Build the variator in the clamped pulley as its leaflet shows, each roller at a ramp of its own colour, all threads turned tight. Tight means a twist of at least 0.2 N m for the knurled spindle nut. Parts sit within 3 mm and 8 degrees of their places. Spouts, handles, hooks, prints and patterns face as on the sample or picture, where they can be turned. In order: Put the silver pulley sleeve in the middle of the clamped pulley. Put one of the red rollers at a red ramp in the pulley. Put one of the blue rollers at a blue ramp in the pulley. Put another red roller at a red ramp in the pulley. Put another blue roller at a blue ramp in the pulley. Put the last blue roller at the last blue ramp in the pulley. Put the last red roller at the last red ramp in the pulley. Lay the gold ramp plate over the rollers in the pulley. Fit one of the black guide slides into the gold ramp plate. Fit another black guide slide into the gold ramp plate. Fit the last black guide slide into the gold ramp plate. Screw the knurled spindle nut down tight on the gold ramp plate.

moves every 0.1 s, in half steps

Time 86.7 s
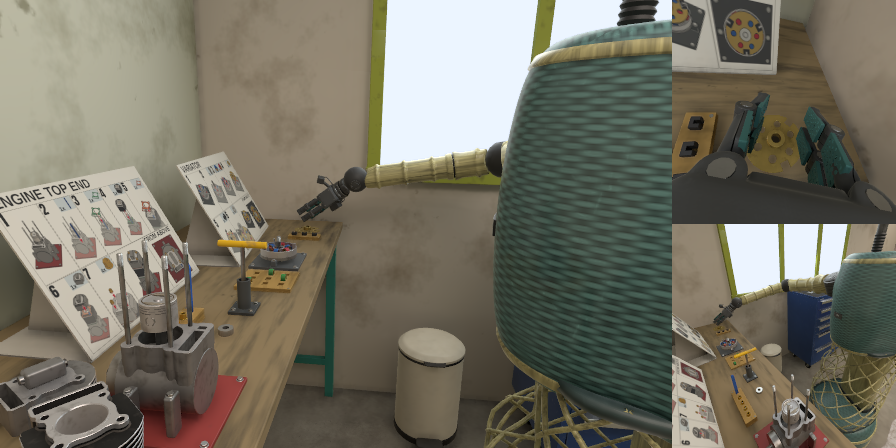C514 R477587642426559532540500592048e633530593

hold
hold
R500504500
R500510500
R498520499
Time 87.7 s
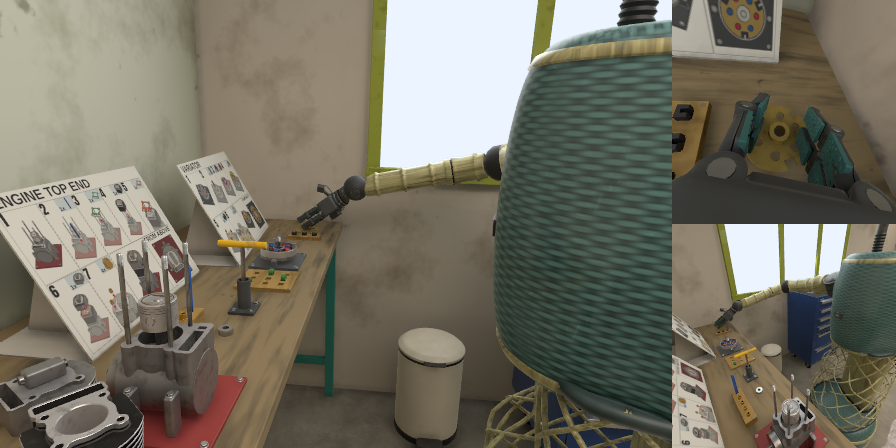C514 R477595642426559532540500592048e632533593

hold
hold
hold
R500496497
R500488497
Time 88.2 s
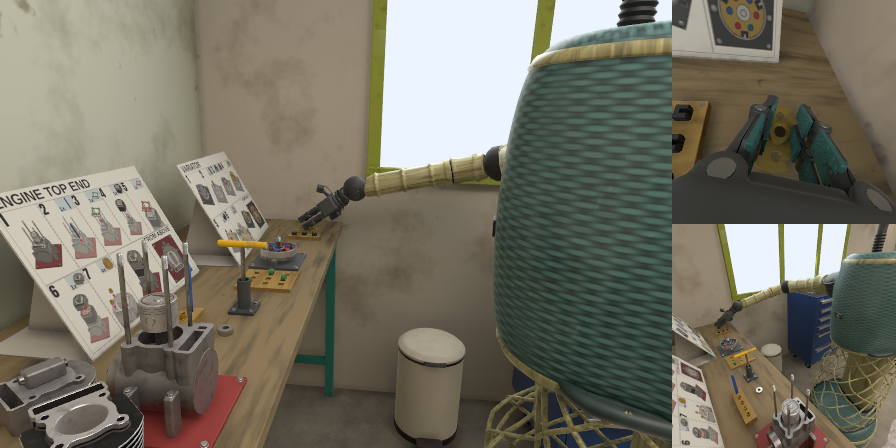C514 R477595642426559532540500592027e632533593

R501476498500500500490
R501456496
R498440490
R496440476501502498500
R493452458501504498500
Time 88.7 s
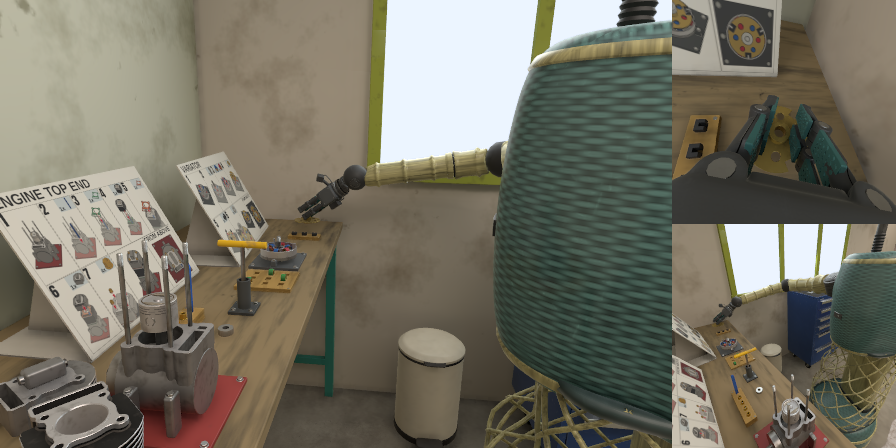C514 R476584640426559532540500591026e634530593

R488468433502506501500
R485480411500508500500e501510498
R484486394500510500500
R481486384500512500500
R479484380500512500500
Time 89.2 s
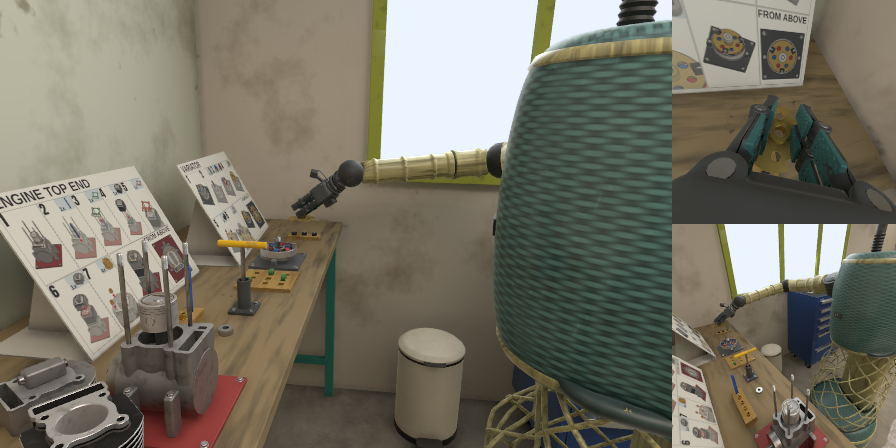C514 R472578616429559539548500588026e632531593

R478486379500510500500e464520499
R481488381500510500500e456526497
R481490384498512499500e446526497
R480486383498512499500e434526495
R478484379501512498500e425528493
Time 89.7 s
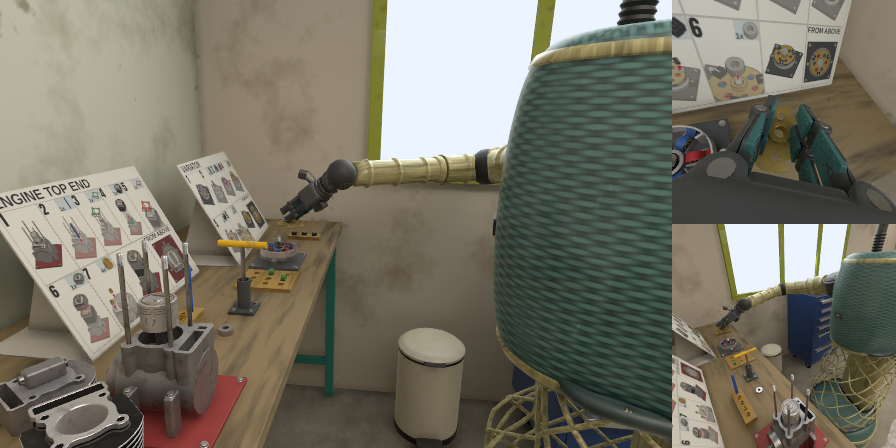C514 R467574584434559546557500582026e620537593

R479484380501512498500e422532491
R481488387500510500500e415530484
R483496401500508500500e423528484
R485502421500508500500e433524484
R490508446e455522486
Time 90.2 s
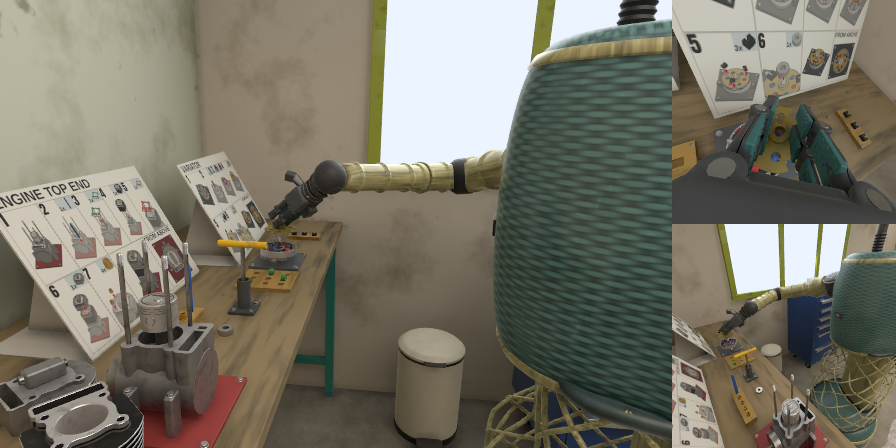C514 R462572556438558553565500576026e600545589

R495508468500502500500e472514490
R500504484
R499500494
hold
hold
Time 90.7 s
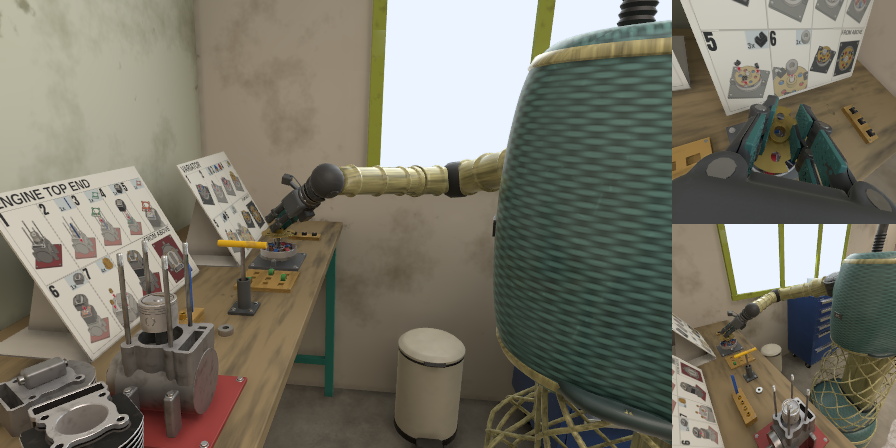C514 R461573552439559553566500575026e596547588

hold
R500502500
R500506500501502498500
R498508499
R498508499
R500508500
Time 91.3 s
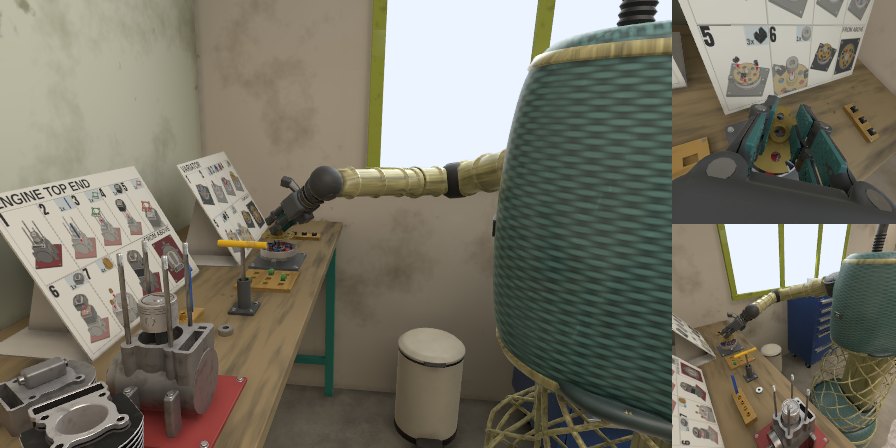C514 R461575552440559554566499575026e596547588

R500508500
R500508497
R500506497
R501506498
R500508500
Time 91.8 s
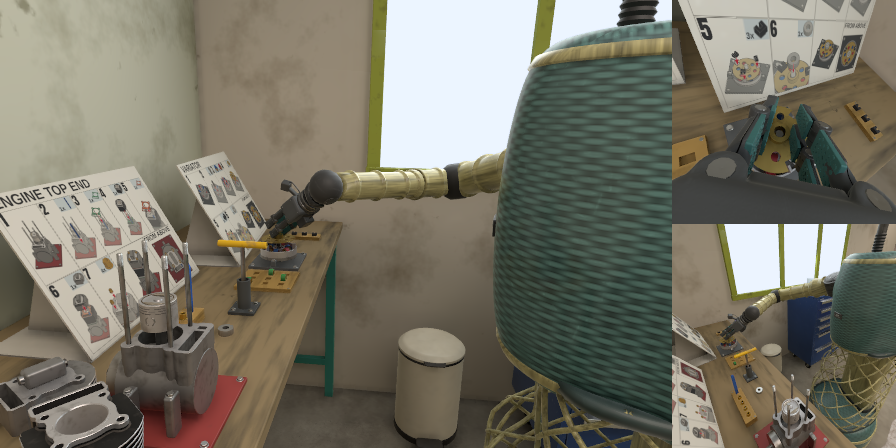C514 R461577552440559554566499575026e596548588

R500508500
R498508499
R500508497
R501508498
R501512498
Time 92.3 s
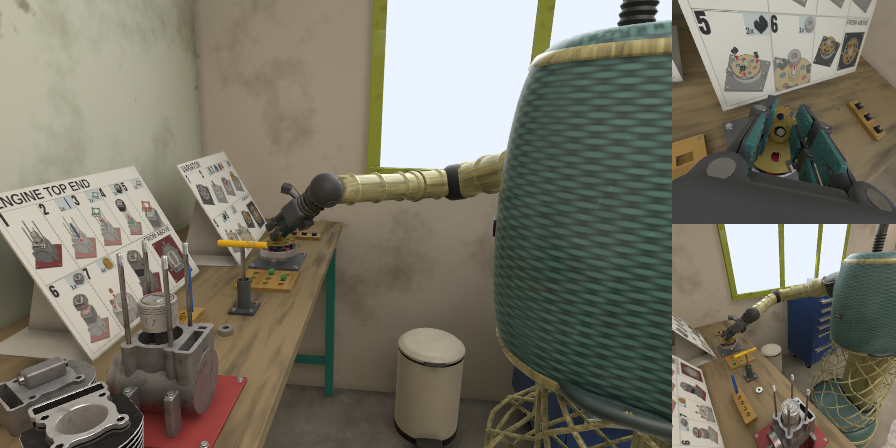C514 R461579552439558554566499575026e596549587

R500500500
hold
hold
hold
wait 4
R501502498
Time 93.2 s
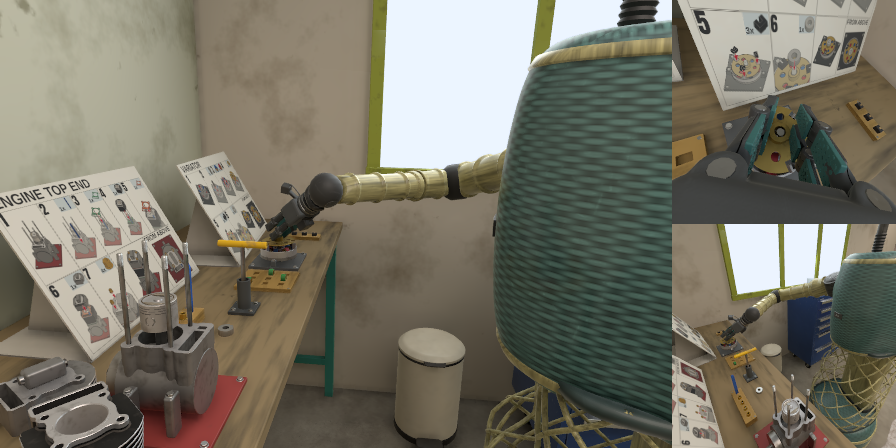C514 R461579552440559554566499575026e596548588

hold
R503504500
hold
R501500498
R498502499500500500500
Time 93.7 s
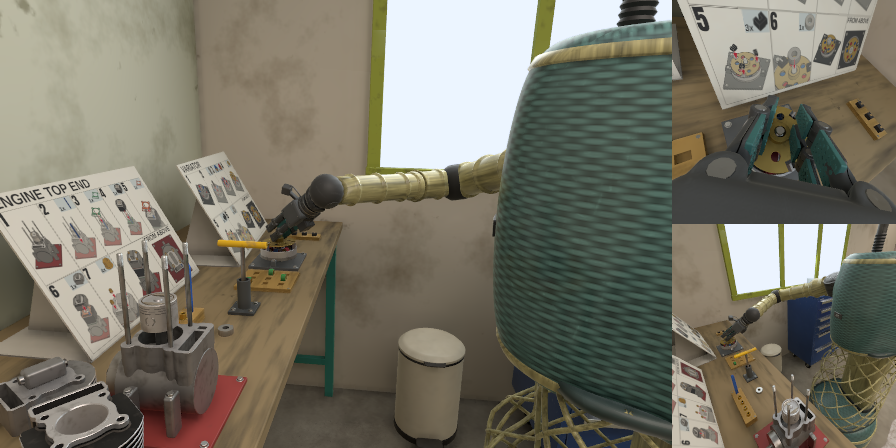C514 R462580552440559554566499575026e596549588

R498506499
R500508500
R501508498
R501506498
R501504498
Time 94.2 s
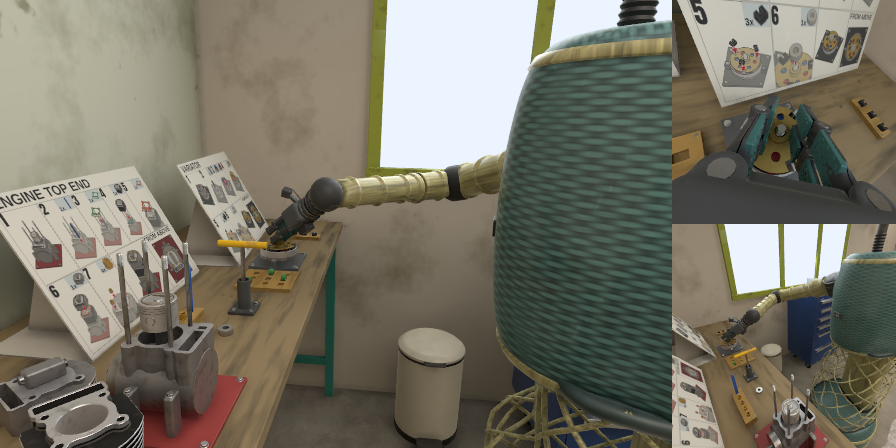C514 R462582552440559554566499575026e596549587

R500504500
R498504499
hold
hold
hold
R498500499498500499510
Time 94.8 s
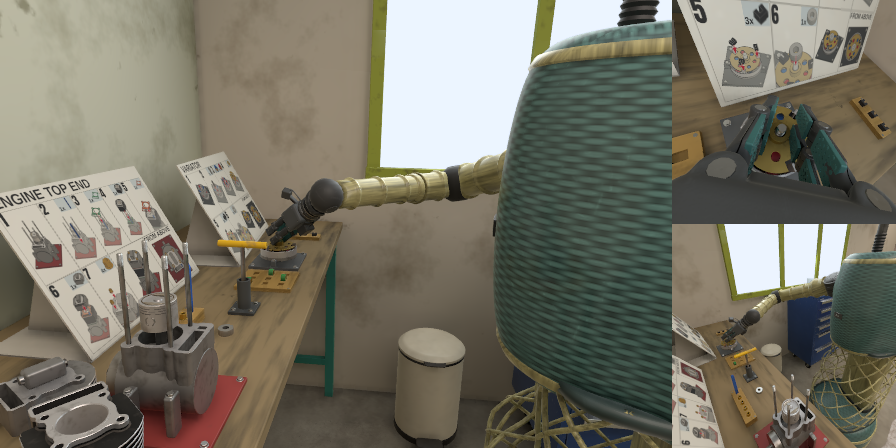C514 R461582552439559554566500575026e596549587

R498500499498500499509
R498500499500500500500
R501498498
hold
R500490500
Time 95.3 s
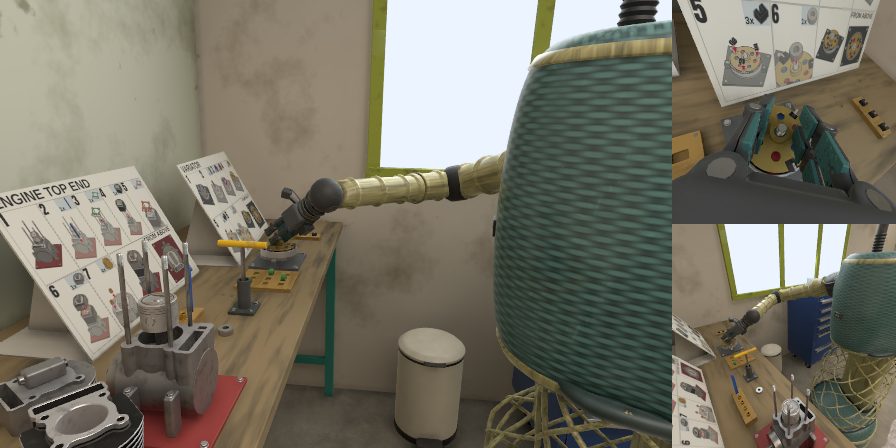C514 R461582552440559554566500575036e596549587

R500480500
R500468503500496500500
R501460506500492500500
R502464517498484499500
R501478527497472497487
